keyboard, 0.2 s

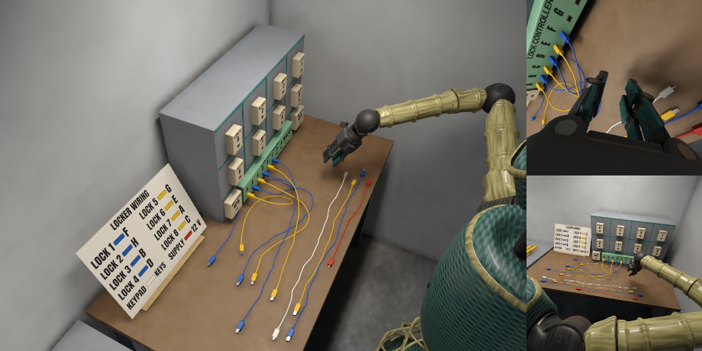R 274 1140 1245, -47 88 10, 88 47 3, 32. Base. Camera 1265, 0 71 71, 100 0 0

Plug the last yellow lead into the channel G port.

> d17 f2 s11 e6 l6
